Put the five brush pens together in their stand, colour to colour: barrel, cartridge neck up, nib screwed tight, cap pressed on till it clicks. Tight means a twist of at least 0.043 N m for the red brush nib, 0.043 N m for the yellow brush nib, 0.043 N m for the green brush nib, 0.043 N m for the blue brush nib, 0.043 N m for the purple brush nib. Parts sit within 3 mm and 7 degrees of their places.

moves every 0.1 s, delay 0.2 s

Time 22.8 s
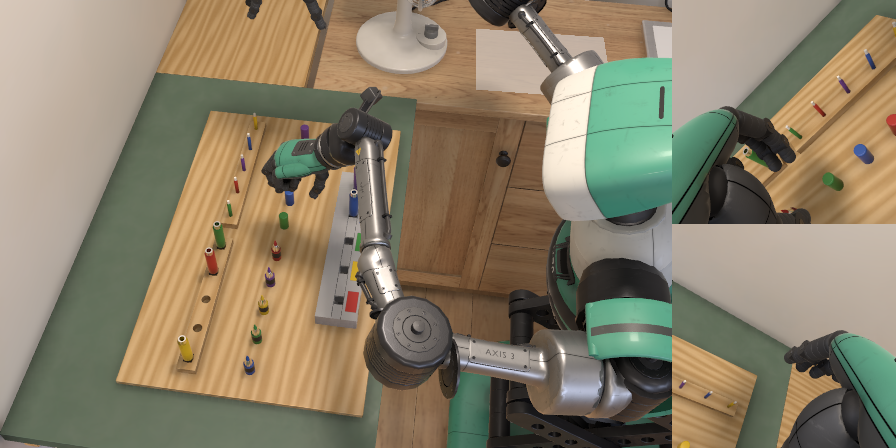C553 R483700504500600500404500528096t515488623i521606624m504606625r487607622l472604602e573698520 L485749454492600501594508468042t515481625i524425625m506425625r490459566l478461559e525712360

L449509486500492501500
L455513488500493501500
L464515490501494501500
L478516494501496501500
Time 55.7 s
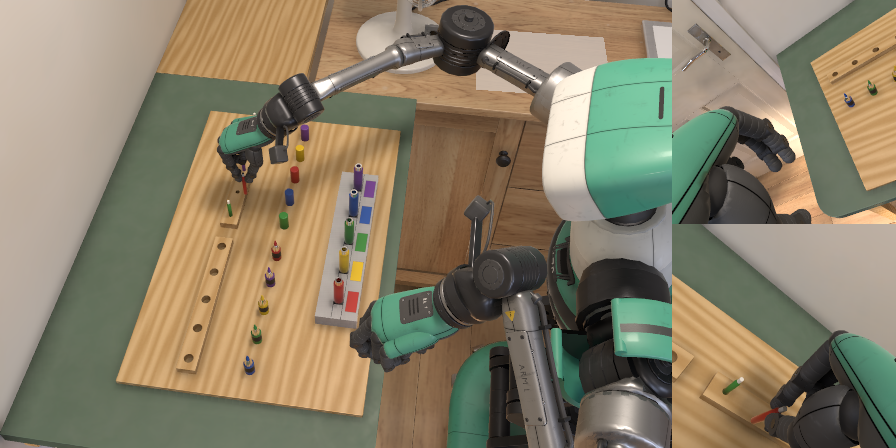C553 R462760468496600502401495514000t515536625i516553626m506544567r490541560l479541554e559719513 L522715361500600500600500500042t515482624i523425625m506425625r490460566l479461559e568711290

R534485457499500499500
R534486457
R534487457
R534487457
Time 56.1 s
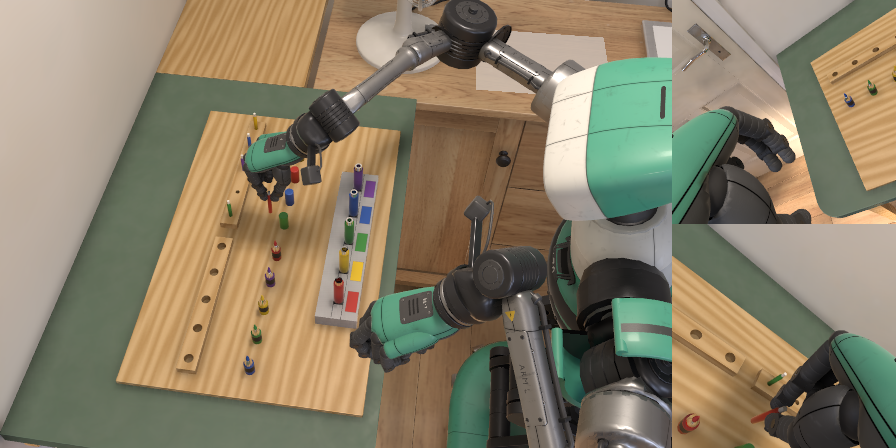C553 R476753451495600502401495514000t515536625i516553626m506544566r490541559l479541554e558715512 L522715361500600500600500500042t515482624i523425625m506425625r490460566l479461559e568711290

R534488457
R534489457
R534490458
R531491461
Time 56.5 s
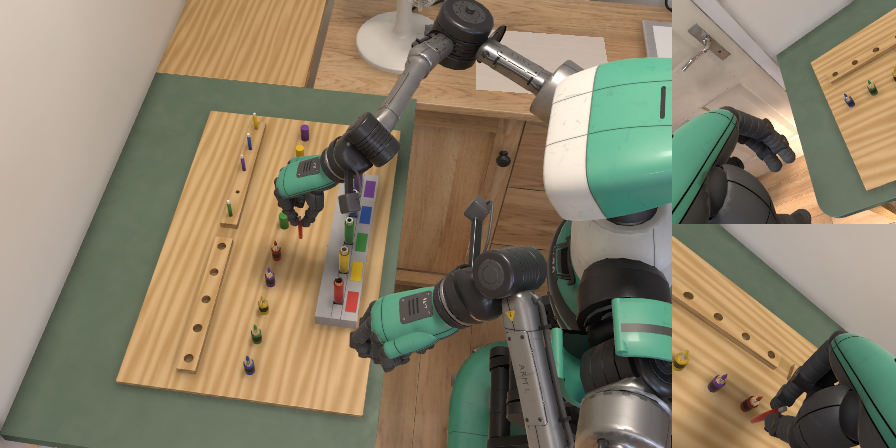C553 R489748434496600501401495514000t515536625i516553626m506544566r490541559l479541554e555710506 L522715361500600500600500500042t515482624i523425625m506425625r490460566l479461559e568711290

R526493467
R518497477499500499500
R510500487
R504501495t502509497i501494498
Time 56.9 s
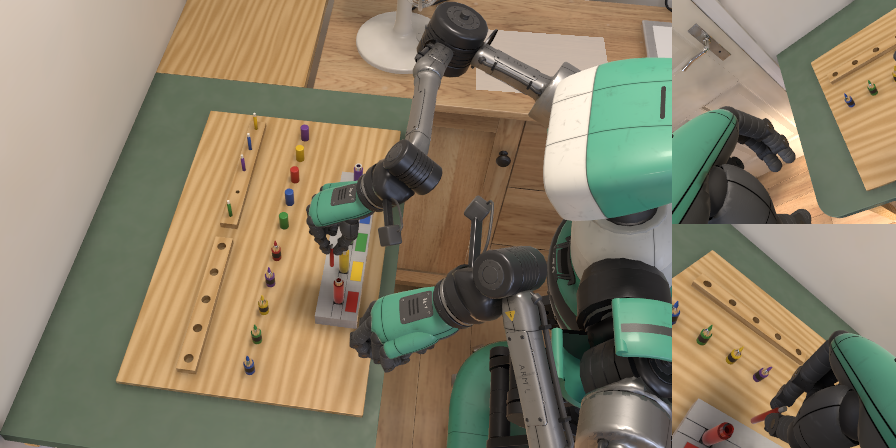C553 R502744418496600501401496514000t515536625i516553626m506544566r490541559l479541554e550706496 L522715361500600500600500500042t515482624i523425625m506425625r490460566l479461559e568711290

hold
hold
R500502500501500500500
R499504500503500500500
